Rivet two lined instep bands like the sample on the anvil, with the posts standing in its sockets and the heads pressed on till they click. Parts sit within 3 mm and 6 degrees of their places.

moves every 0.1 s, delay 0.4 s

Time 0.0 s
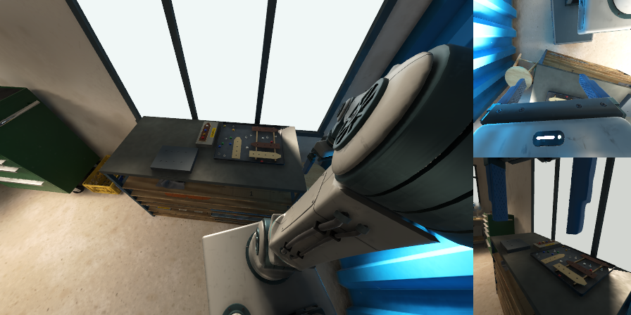C550 R575619332500600500403500475110e533521266

hold
B503500495
B511500482
B522499463
B531498445
R501500501 B538498434
B541497431
B540497432
B536498439
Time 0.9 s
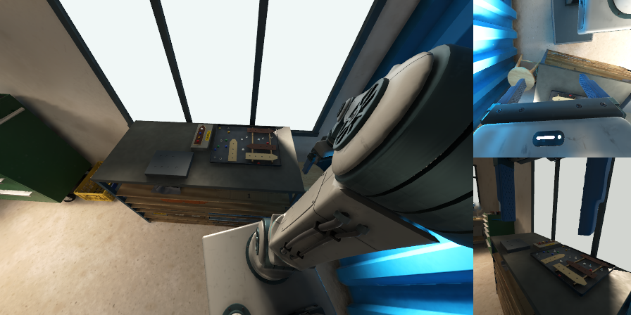C550 R575619332500600500403500475110e533521265

B529499453
R500500499 B519499469
hold
R499500499
hold
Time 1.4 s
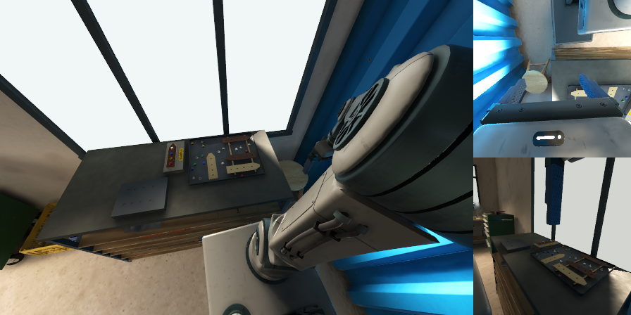C550 R575619332500600500403500475110e533521265

hold
hold
hold
hold
R493503506500500500460
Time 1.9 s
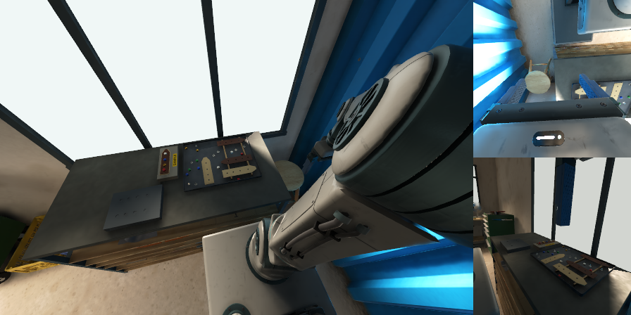C550 R575619332500600500403500475110e533521266

R484507513500500500460
R473512523500499500460
R465516529500499500460
R460518533500499500460
R460518533500499500484
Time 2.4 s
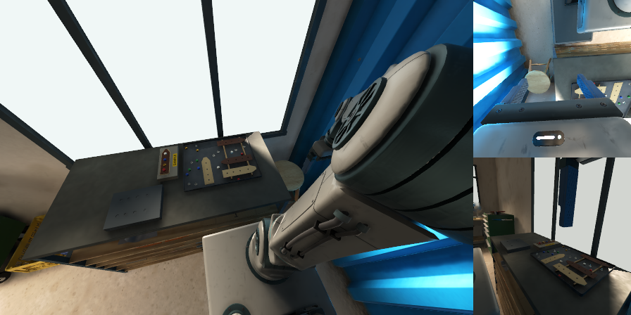C550 R573620334500600500403500475086e533521266

R461517533
R461518533
R460518533
R461518533501499501500
R461519532
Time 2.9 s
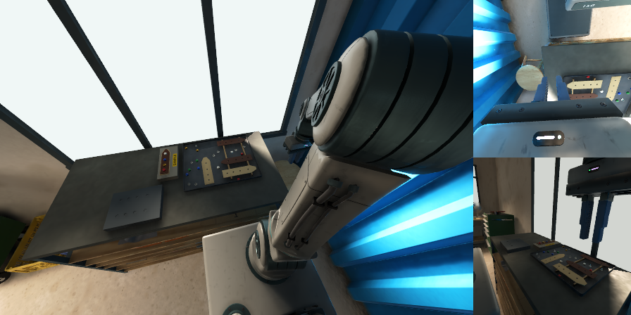C550 R555629349500600499404500473017e532521278

R461519533
R461519533500499500500
R461519533
R461520532500499500500
R461520532501499500500
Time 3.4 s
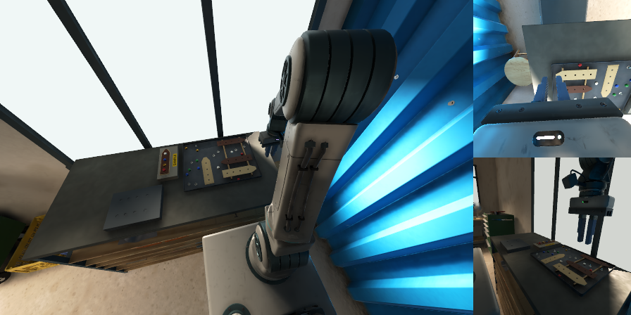C550 R534638365500600499404500472017e527524295

R461520532
R462521532501499501500
R462522532
R463522532500499500500
R463522531500499500500
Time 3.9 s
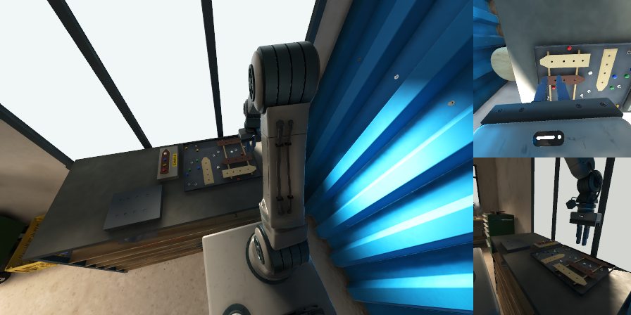C550 R514648382500600499404500471017e518532314

R462523531
R463525530
R463526530501499500500
R464528529
R466529529
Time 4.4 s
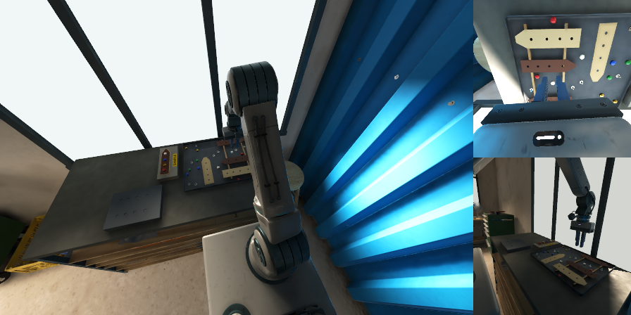C550 R496659396500600499405500470017e508544330

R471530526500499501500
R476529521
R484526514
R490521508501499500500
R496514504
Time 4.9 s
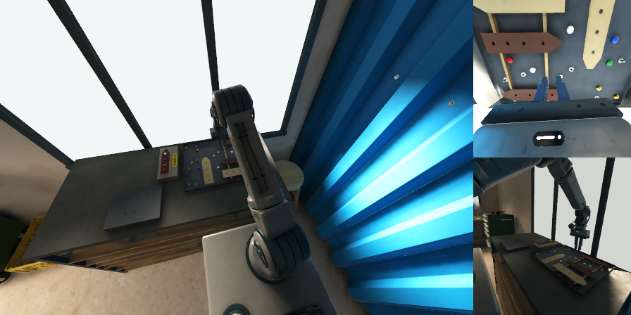C550 R476674413500600499405500469017e497563343

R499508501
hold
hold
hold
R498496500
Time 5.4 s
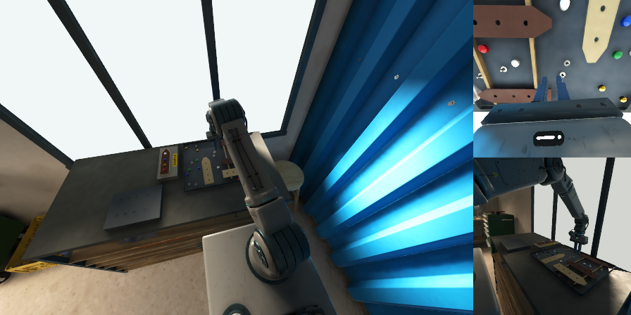C550 R469685418500600499406500467017e493576349

R494493500
R484494498
R474498496500499500500
R473502496
R479503497500499500500
R490504498
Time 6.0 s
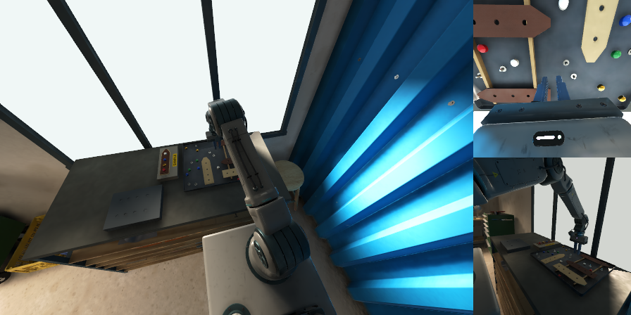C550 R468684418500600500406500467017e492576349

R496504499
R501503500
hold
hold
hold
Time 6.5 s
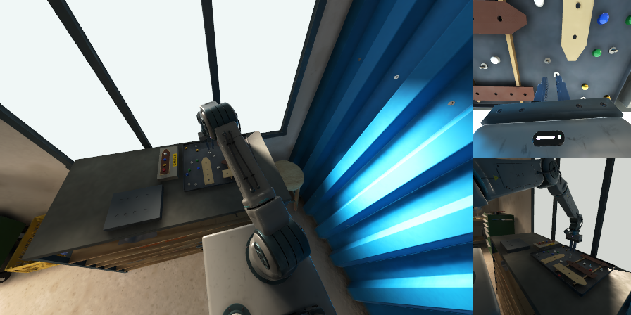C550 R458685417500600500406500466017e487579348

R500496500
R499493500
R496495500500499500500
R492501500
R493504499500499500500
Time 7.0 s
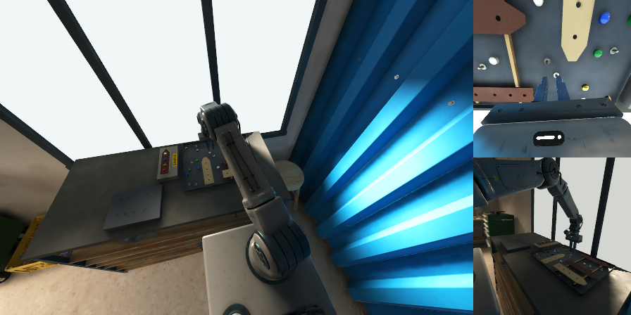C550 R458685417500600500406500466017e487579348

R497504500
hold
R500501500
hold
hold
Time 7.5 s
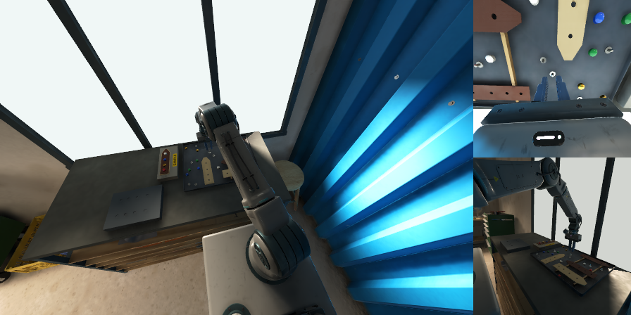C550 R456685416500600500406500465017e486580348

R500508500
R500515500
R500517500
R500512500
R500508500
R500505500
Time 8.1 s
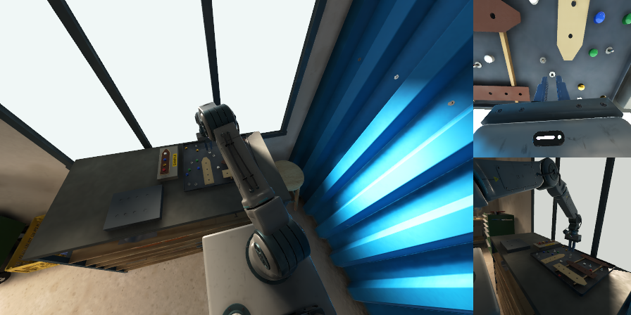C550 R455686417500600500406500465017e486581348

R501502501
hold
hold
hold
hold
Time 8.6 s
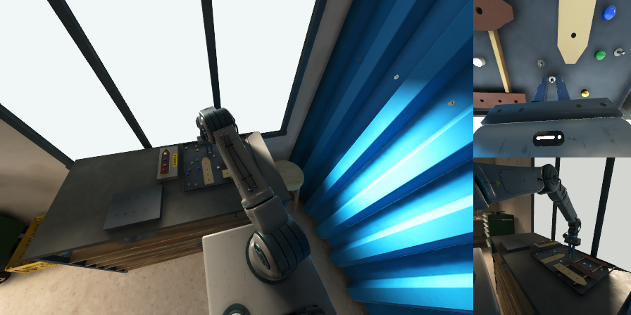C550 R455692416500600500406500465017e485585349

hold
R500500500500500500484
hold
hold
hold
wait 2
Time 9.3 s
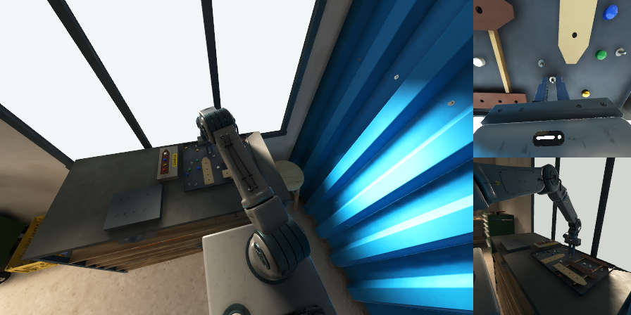C550 R456692417500600500406500465015e485585350

R500493499
R499486498
R495475495
R490470489
R479470478500499500500
R470476467e483475475
R464486461
